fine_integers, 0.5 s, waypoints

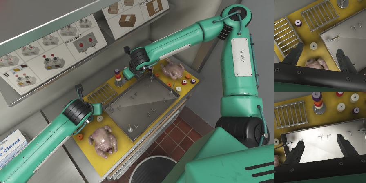R 581 -224 231, 36 -1 -93, -2 -100 0, 79. L 569 23 222, 38 -31 -87, -63 -77 0, 80. Base. Camera 212 74 856, 38 -36 -86, -69 -72 0
58067,-22438,23064,30825,-257,5712,7893,56880,2344,22212,27160,-9670,7096,7993,0,0,0

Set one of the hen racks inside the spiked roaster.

65244,-13119,14648,30824,-272,5571,7893,64246,10455,12581,23164,-16812,4795,7693,-2,12,4
